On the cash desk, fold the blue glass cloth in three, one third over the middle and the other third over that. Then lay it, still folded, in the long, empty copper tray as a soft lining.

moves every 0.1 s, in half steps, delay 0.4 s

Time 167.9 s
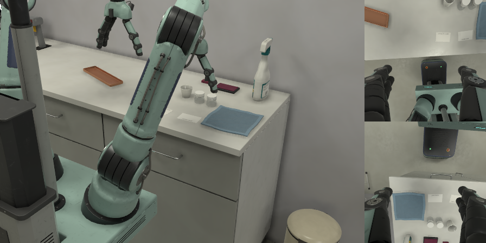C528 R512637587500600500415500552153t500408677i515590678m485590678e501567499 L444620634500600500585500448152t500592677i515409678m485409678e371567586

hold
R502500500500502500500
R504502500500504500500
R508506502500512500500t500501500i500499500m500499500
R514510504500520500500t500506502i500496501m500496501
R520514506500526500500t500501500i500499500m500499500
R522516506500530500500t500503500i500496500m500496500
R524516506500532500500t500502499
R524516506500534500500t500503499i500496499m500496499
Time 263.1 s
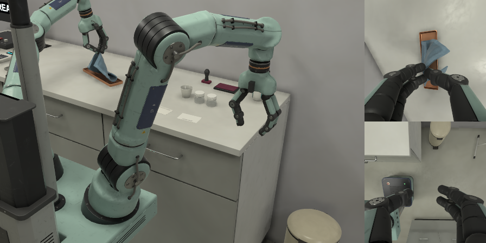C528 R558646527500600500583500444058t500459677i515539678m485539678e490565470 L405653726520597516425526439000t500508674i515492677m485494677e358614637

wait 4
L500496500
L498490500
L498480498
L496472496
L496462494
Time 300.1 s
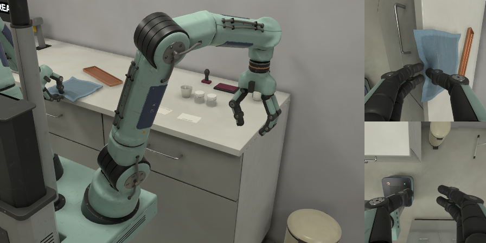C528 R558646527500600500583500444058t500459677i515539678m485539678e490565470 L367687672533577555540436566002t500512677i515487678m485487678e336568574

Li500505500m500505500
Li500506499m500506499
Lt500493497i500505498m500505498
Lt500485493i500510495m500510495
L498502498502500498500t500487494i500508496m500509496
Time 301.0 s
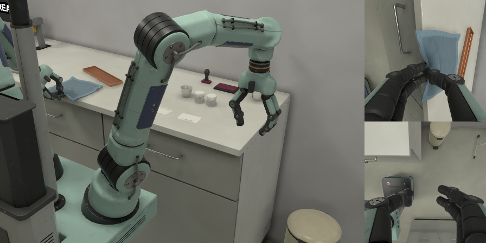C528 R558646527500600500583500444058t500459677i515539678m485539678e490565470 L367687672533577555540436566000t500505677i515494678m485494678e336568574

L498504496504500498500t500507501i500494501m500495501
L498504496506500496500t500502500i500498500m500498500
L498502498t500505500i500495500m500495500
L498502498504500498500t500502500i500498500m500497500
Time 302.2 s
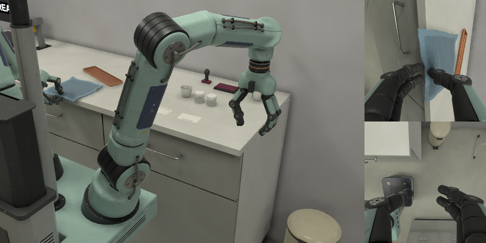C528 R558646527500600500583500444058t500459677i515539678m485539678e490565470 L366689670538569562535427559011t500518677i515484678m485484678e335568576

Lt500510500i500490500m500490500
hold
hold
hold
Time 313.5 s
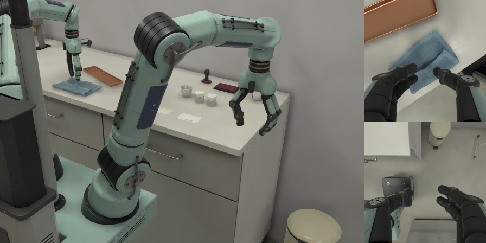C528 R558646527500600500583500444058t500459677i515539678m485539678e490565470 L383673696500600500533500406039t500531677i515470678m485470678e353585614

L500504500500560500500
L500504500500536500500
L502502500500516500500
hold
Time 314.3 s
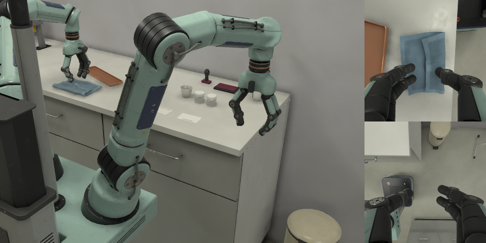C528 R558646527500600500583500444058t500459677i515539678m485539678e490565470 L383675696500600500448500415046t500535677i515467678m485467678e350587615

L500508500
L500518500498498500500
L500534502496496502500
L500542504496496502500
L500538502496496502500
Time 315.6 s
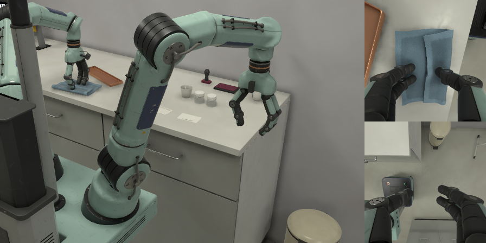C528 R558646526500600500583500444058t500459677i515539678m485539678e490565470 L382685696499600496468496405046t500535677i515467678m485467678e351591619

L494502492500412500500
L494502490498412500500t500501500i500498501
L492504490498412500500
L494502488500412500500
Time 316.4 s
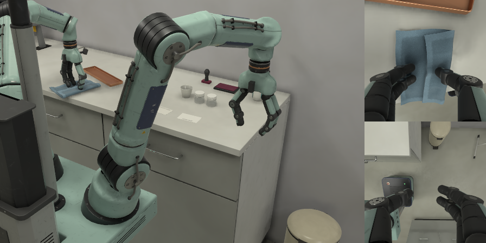C528 R558646527500600500583500444058t500459677i515539678m485539678e490565470 L381685694503600497580496441046t500535677i515467678m485466678e353587616

L488504482498414500500e496486482
L488504482498416500500e496486482
L488504482500416500500t500501500e498484482
L490502480500416500500m500500501
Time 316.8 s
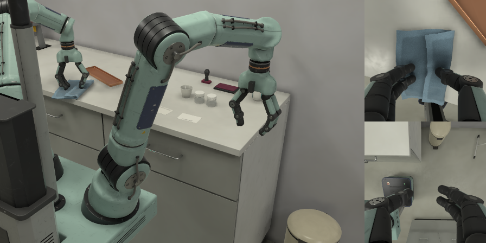C528 R558646527500600500583500444058t500459677i515539678m485539678e490565470 L379685691504600500600496500047t500535677i515466678m485466678e354583612

L488502478500416500500i500498500m500500501
L488504478500420500500m500500499
L490500484500438500500m500499500
L492494488500460500500
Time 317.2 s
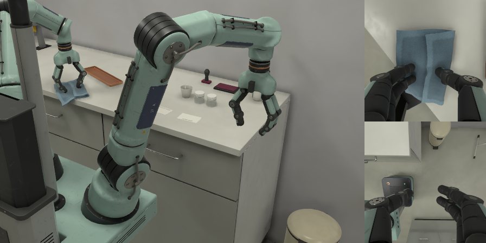C528 R558646527500600500583500444058t500459677i515539678m485539678e490565470 L377685687503600502582496557046t500535677i515467678m485466678e353580608

L490484488500486500500i500497500
L486474484504508498500i500499500
L478476472512520494500i500501500
L472486460518520488500
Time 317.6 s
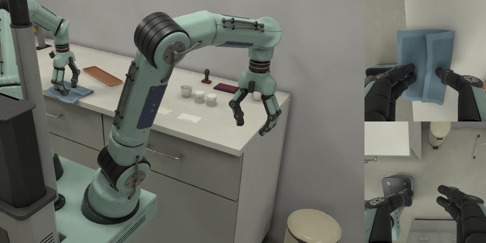C528 R558646527500600500583500444058t500459677i515539678m485539678e491565470 L375684684502600504544496590047t500536677i515466678m485467678e354577604

L472498456526512484500t500499500
L476508460532504480500
L482512470530500480500
L490508484520500486500
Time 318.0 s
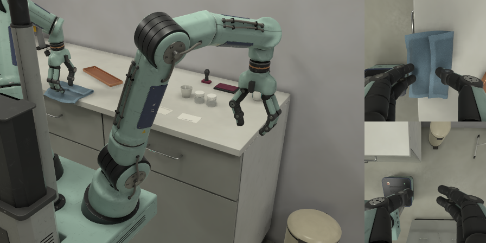C528 R558646527500600500583500444058t500459677i515539678m485539678e491565470 L371680679505599509549489587048t500536677i515465678m485466679e350573597

L496506494512500492500
L498506498508500494500
L498506498508500494500
L496506496508500494500
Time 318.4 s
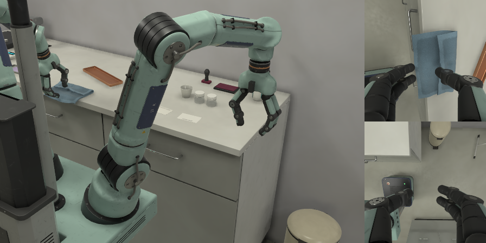C528 R558646526500600500583500444058t500459677i515539678m485539678e491565470 L367682672518594529548465580047t500535677i515466678m485466679e340568580

L498506496510500494500
L498506496510500494500
L498504496510500494500
L498504496508500494500
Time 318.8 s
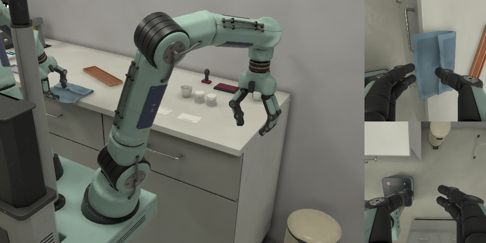C528 R558646526500600500583500444058t500459677i515539678m485539678e491565470 L367683672522591536547458578047t500535677i515466678m485466679e338568577

L500506496508500494500
L498506498510500494500
L498506498510500494500
L500504496508500494500
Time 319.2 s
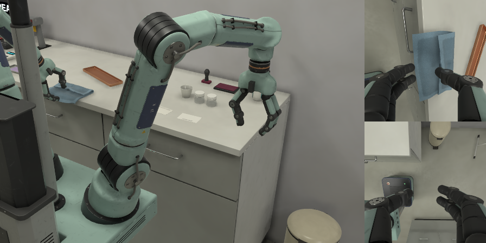C528 R558646527500600500583500444058t500459677i515539678m485539678e491565470 L367684671526587542545450574047t500535677i515466678m485466679e337567574

L498506496508500494500
L498506496508500494500
L498506498508500496500
L498504498508500496500
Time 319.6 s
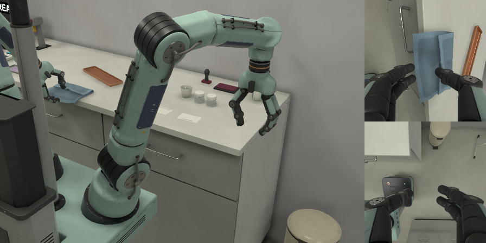C528 R558646527500600500583500444058t500459677i515539678m485539678e491565470 L366685671529583548543444571047t500535677i515466678m485466679e336567573

L498504498508500494500
L500506496508500494500
L498504498508500496500
L498502500506500498500
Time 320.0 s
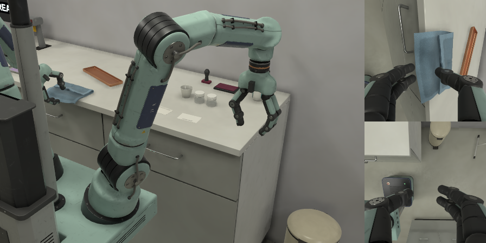C528 R558646527500600500583500444058t500459677i515539678m485539678e491565470 L366686670532579552541439568047t500535677i515466678m485466679e335567573

hold
hold
hold
L502502498502500498500t500501500i500499500
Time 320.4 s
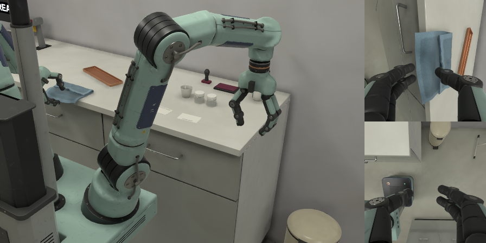C528 R558646527500600500583500444058t500459677i515539678m485539678e490565470 L366687670535575557538434564047t500535677i515466678m485466679e335567573

L502506498506500496500t500502500m500499499
L502510498512500492500t500504500i500497500m500497499
L504510498514500490500
L502510498516500490500t500501500i500499500m500499500
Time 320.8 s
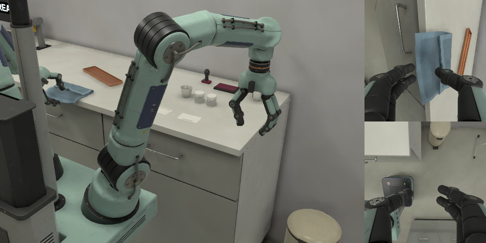C528 R558646527500600500583500444058t500459677i515539678m485539678e490565470 L366687670535574557538433564047t500535677i515466678m485466679e335568573

L504514504520500488500t500502500i500498500m500498500
L508516510524500486500
L508512516520500490500
L510504518512500494500t500499500i500501500m500501500
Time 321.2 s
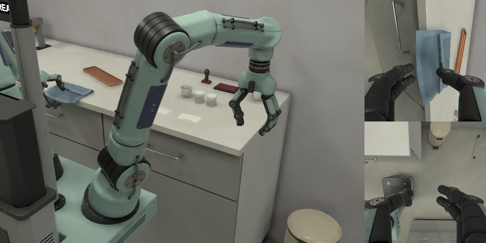C528 R558646527500600500583500444058t500459677i515539678m485539678e490565470 L367689669539567563534426558052t500538677i515464678m485463678e336568576

L510498514t500497500i500503500m500502500
L506498508t500499500i500501500m500501500
L502496502498500502500t500497500i500503500m500503500
L500494498496500504500t500496500i500503500m500503500
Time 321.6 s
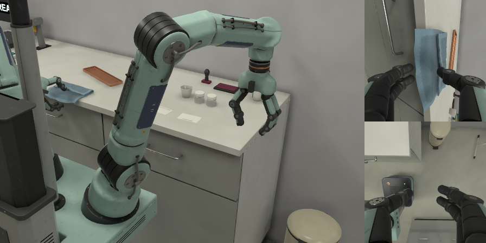C528 R558646527500600500583500444058t500459677i515539678m485539678e490565470 L368691672543555571528417547055t500540676i515462678m485462678e338571586

L500492498494500504500t500499500i500501500m500501500
L498492498492500506500t500497500i500503500m500503500
L498494498490500506500t500495500i500505500m500504500
L498494496488500506500t500495500
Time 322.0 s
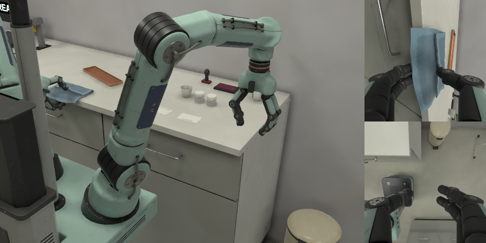C528 R558646527500600500583500444058t500459677i515539678m485539678e490565470 L369691673543554572528416546050t500537677i515465678m485464678e339572588

L500494498486500508500t500495500i500505500m500504500
L500494498484500510500t500495500i500505500m500504500
L502496498482502510500t500495500i500505500m500504500
L500498498484500510500t500495500i500505500m500505500
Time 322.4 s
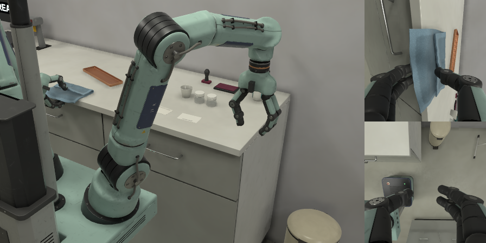C528 R558646527500600500583500444058t500459677i515539678m485539678e490565470 L369690673541560568531420552042t500533677i515469678m485468678e338570583

L498496502488500510500t500495500i500505500
L500496502490500508500t500495500i500505500m500505500
L500498502492500504500t500495500i500505500
L500500500494500502500t500495500i500505500m500505500
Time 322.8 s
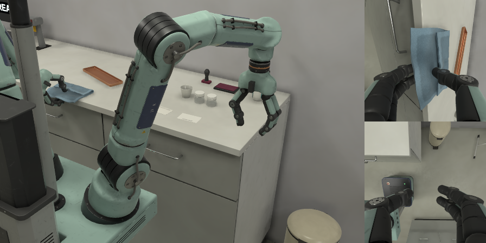C528 R558646526500600500583500444058t500459677i515539678m485539678e490565470 L369689672537570560537429560031t500527676i515474678m485472678e337568578

L498498500496500502500t500495500i500505500
L500496500498498502500t500495500i500505500m500504500
L500496498t500495500i500505500m500504500
L500496496500500500500t500496500i500505500m500504500
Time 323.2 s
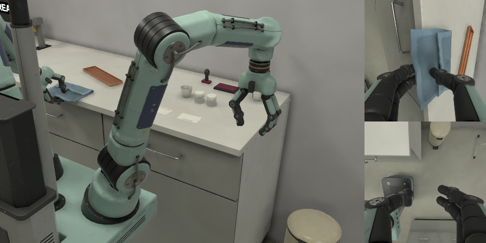C528 R558646527500600500583500444058t500459677i515539678m485539678e490565470 L368688672534576555540435565020t500521676i515480678m485477678e337568577

L498494496t500495500i500505500m500504500
L498494496t500495500i500505500m500504500
Lt500495500i500505500m500504500
L500498500t500495500i500505500m500504500
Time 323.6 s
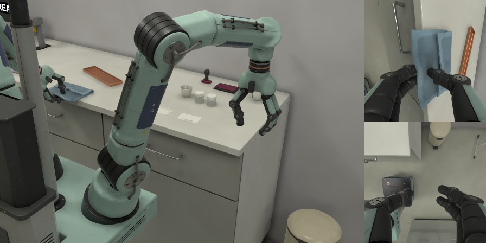C528 R558646527500600500583500444058t500459677i515539678m485539678e490565470 L368688672533577555540436566009t500515676i515486678m485482678e337568576

Lt500495500i500506500m500504500
Lt500494499i500507499m500504500
Lt500498499m500504500
Li500504498m500505500
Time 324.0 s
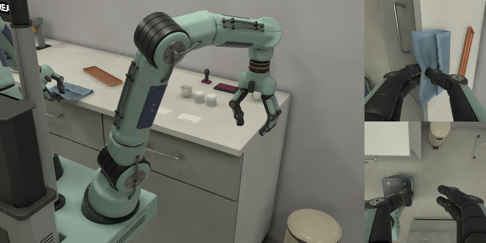C528 R558646527500600500583500444058t500459677i515539678m485539678e490565470 L368687671533577555540436566000t500510677i515490679m485486678e336568574

Lm500505500
Lm500506500
Lm500507499
Lt500493497i500507497m500505497
Lt500485493i500513494m500511494
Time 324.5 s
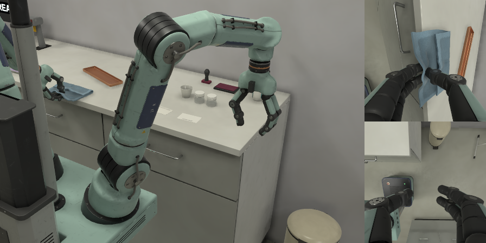C528 R558646527500600500583500444058t500459677i515539678m485539678e490565470 L368687672533577555540436566000t500510678i515491680m485490679e336568574

Lt500477488i500519491m500516491
Lt500477488i500520491m500518492
hold
Lm500517492
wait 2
L500500500498500500500
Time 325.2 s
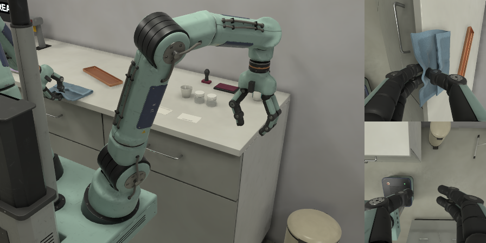C528 R558646527500600500583500444058t500459677i515539678m485539678e490565470 L368687672533577555540436566000t500509677i515493679m485492678e336568574

L502498500496500502500
L502496502494500504500
L502496502492500506500
L502496502492500504500
L504496502490500504500
L502496502490500506500
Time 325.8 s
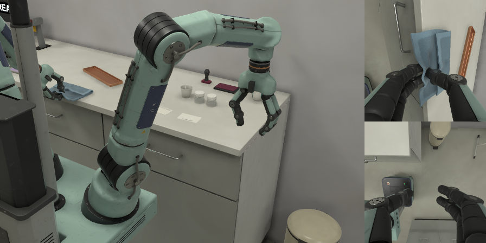C528 R558646527500600500583500444058t500459677i515539678m485539678e490565470 L368686672532578553540438567000t500509677i515493679m485492678e336568574

L500496502490500508500
L500498502490500506500
L500496504490500506500
L500496502490498506500
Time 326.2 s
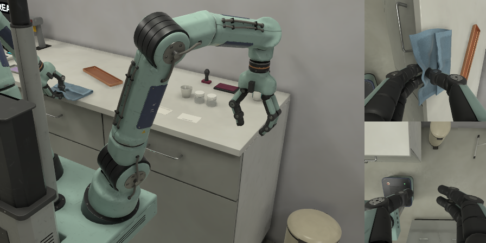C528 R558646527500600500583500444058t500459677i515539678m485539678e490565470 L369686672530582549542443570000t500509677i515493679m485492678e337567574

L500496502492498506500
L502498502490500506500
L502496504488500508500
L504492506478500514500
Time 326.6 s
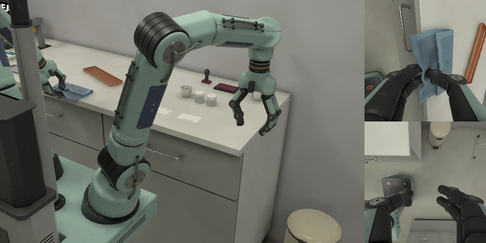C528 R558646527500600500583500444058t500459677i515539678m485539678e490565470 L369685672527586543545450574000t500509677i515493679m485492678e338568576

L504488508468500520500
L506486512462498524500
L506488514462498524500e561518569
L508488514460498524500e577522575
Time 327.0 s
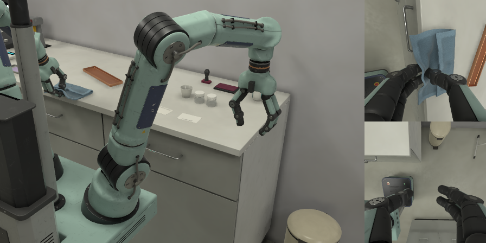C528 R558646527500600500583500444058t500459677i515539678m485539678e490565470 L369684673521591534547460579000t500509677i515493679m485492678e339568578

L512486514460500524500e585528579
L514486518462500524500
L514488520462500524500
L514490522464500522500
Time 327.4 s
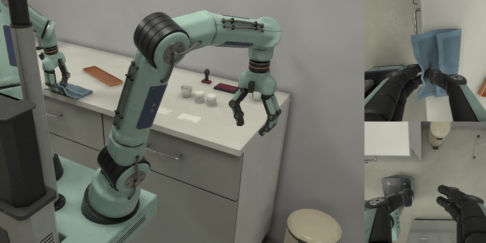C528 R558646527500600500583500444058t500459677i515539678m485539678e490565470 L369682674508599512550486586000t500509677i515493679m485492678e347570589

L514492524466502520500
L514492524468502520500
L514494524470500518500
L518500528474500514500
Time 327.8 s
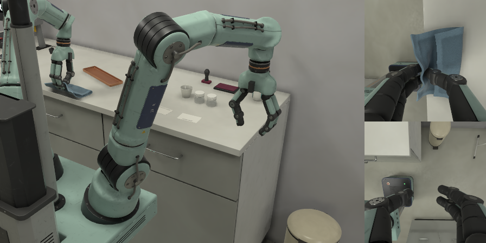C528 R558646527500600500583500444058t500459677i515539678m485539678e490565470 L371679677489598481549522585000t500509676i515492679m485492678e364578606

L518504530478500512500
L518512530482500510500
L518520528488500506500
L514522522
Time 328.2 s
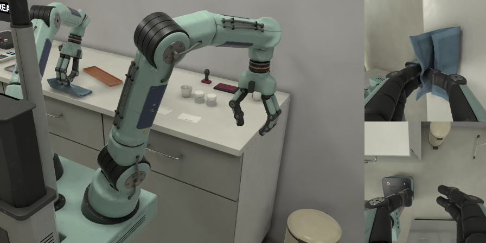C528 R558646527500600500583500444058t500459677i515539678m485539678e490565470 L374676682477589460544546577000t500508676i515492679m485492679e378592622

L506516512
L502508506
L500504502
hold
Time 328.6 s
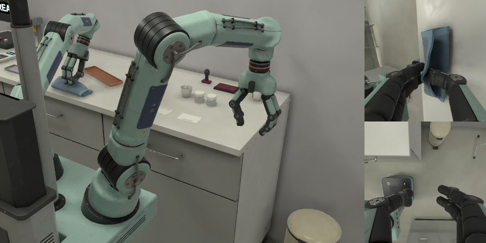C528 R558646527500600500583500444058t500459677i515539678m485539678e490565470 L378679688472583451541556572000t500508676i515492679m485492679e386610634

hold
hold
hold
hold
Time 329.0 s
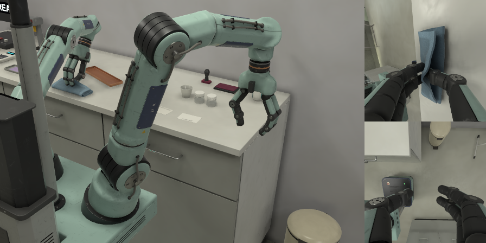C528 R558646527500600500583500444058t500459677i515539678m485539678e490565470 L378681689472582451541557571000t500508676i515492679m485492679e387614636

hold
L502500502
Lt500485493i500513493m500512494
L502500504498500502500t500494497i500506496m500506497
L504496508t500504500i500497498m500497499
L508494512500502500500t500502501i500500499m500500499
L510488516502502498500t500506501i500496499m500497500
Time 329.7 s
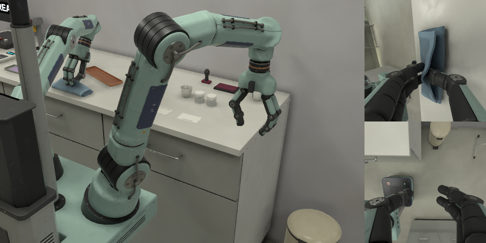C528 R558646527500600500583500444058t500459677i515539678m485539678e490565470 L378680689472583451541556571000t500508676i515492679m485492679e387615636

L510482518506500498500m500498500
L508482516510500494500t500508500i500494499m500494500
L506482510514500490500t500501500i500499500m500499500
L504480506518500488500t500503499i500497500m500496500
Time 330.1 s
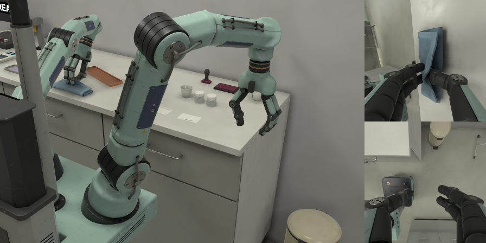C528 R558646527500600500583500444058t500459677i515539678m485539678e490565470 L379680691471582451541557571000t500510676i515490678m485490678e388618637

L504482504522500488500t500501500i500498501
L504484504524500486500t500505500i500494500m500494500
L502484502522500486500t500502500i500498500m500498500
L498488498520500488500t500504500i500496500m500496500
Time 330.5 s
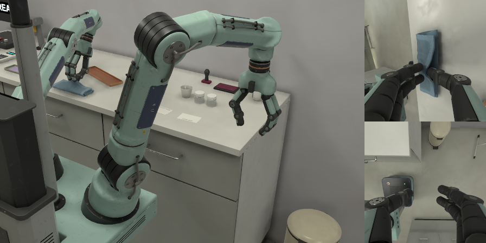C528 R558646527500600500583500444058t500459677i515539678m485539678e490565470 L381676694475586456544551574008t500517677i515486677m485486678e387616637

L496492494518500490500t500501500i500498500m500499500
L494496490514500492500t500505500i500495500m500495500
L494498486512500492500t500502500i500498500m500498500
L492500486512500492500t500505500i500496500m500495500
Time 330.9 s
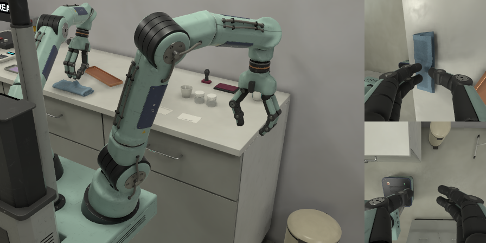C528 R558646527500600500583500444058t500459677i515539678m485539678e491565470 L382673695483594470547534581014t500519677i515483678m485482678e382601628

L490498486512500492500t500501500i500498500m500498500
L492498486512500492500t500504500i500495500m500495500
L492498486512500494500t500501500i500498500m500499500
L492500484512500494500t500505500i500495500m500496500
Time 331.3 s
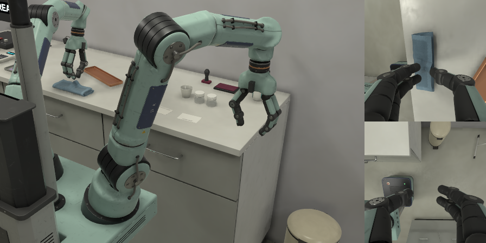C528 R558646527500600500583500444058t500459677i515539678m485539678e491565470 L381673694489597481549522584021t500523677i515479678m485479678e376590620

L492500484510500494500t500502500i500499500m500499500
L492500486510500492500t500505500i500496500m500495500
L492498488510500494500t500501500i500499500m500498500
L494498490508500496500t500504500i500495500m500495500
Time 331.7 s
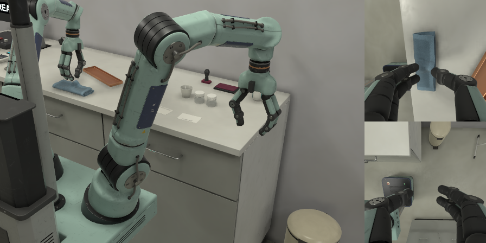C528 R558646527500600500583500444058t500459677i515539678m485539678e491565470 L380672691494599490550512586028t500526677i515475678m485475678e370583613

L496500494506500496500t500506500i500493500m500493500
L498500498t500510500i500490500m500490500
Lt500511500i500489500m500489500
Lt500509500i500491500m500491500
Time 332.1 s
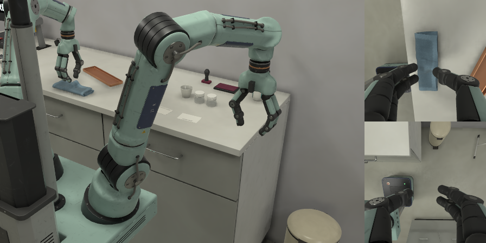C528 R558646527500600500583500444058t500459677i515539678m485539678e491565470 L378672688498600497550503586035t500530677i515472678m485472678e364578606

hold
hold
L500502500t500498500i500502500m500502500
L500504500t500498500i500501500m500501500
